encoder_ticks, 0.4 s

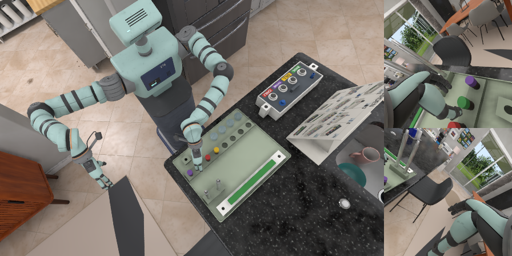R joints 113 116 -88 116 -113 85 -169, 415 -439 1190, 0 0 -100, 98 -18 1, 81, tips 13 -10 103, 18 89 104, 3 90 105. L joints 100 20 -82 73 86 -71 78, 556 -115 1022, 0 0 -100, -91 42 0, 42, tips 12 -12 105, 20 -67 105, 5 -67 105. Torso joints 270. Base. Camera 795 -179 1904, -41 15 -90, 59 80 -13
3331,3370,1050,3372,761,3011,130,81,13,-10,103,18,89,104,3,90,105,3190,2274,1119,2882,3028,1236,2937,42,12,-12,105,20,-67,105,5,-67,105,270,0,0,2048

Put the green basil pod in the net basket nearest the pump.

3331,3370,1049,3372,761,3011,130,81,13,-10,103,18,89,104,3,90,105,3171,2269,1110,2883,2999,1253,2943,33,12,-17,105,20,-62,105,5,-62,105,270,0,0,2048
